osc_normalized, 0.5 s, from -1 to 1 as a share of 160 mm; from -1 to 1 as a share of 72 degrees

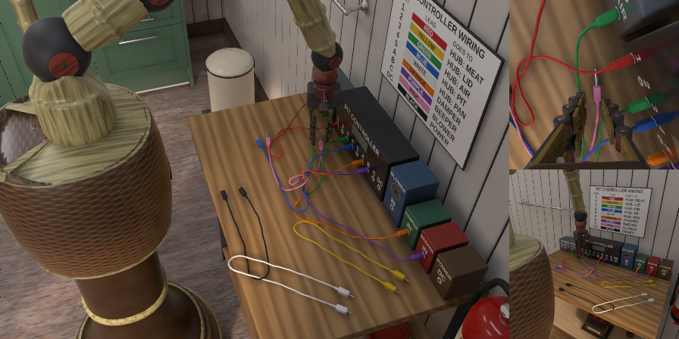R 661 107 52, 0 0 -100, 94 -35 0, 25. Base. Camera 160 -952 1088, 19 68 -71, 96 -29 -3

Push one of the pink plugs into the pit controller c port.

[0.005, -0.016, 0.000, 0.000, 0.000, 0.000, 0.62, 0.000, 0.000, 0.000]
